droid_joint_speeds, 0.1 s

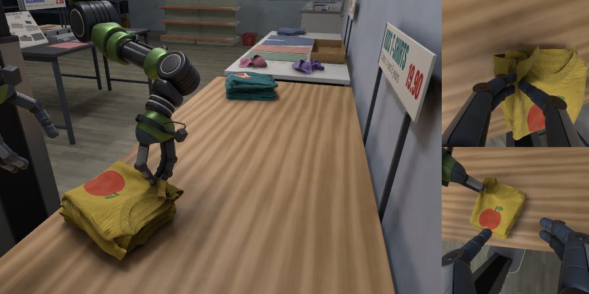R joints 11 -13 117 55 -106 64, 419 -151 248, 33 27 -90, 38 -91 -14, 80, tips 0 -49 146, 12 48 146, -12 48 147. L joints -10 10 72 47 -81 83, 513 46 110, 5 -12 -99, -16 -98 11, 1, tips 0 13 146, 12 -5 148, -12 -5 147. Torso joints 828. Base. Camera 965 -415 504, -47 76 -45, 85 53 0

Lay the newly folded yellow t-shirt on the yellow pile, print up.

[-0.15, -0.09, 0.03, -0.20, -0.01, -0.33, 0.55, 0.000, 0.028, 0.000, 0.000, -0.024, 0.000, 0.000, -0.028, 0.000, 0.00, 0.00, 0.00, 0.00, 0.00, 0.00, 1.00, 0.000, 0.000, 0.000, 0.000, 0.000, 0.000, 0.000, 0.000, 0.000, 0.000, 0.000, 0.000, 0.00]
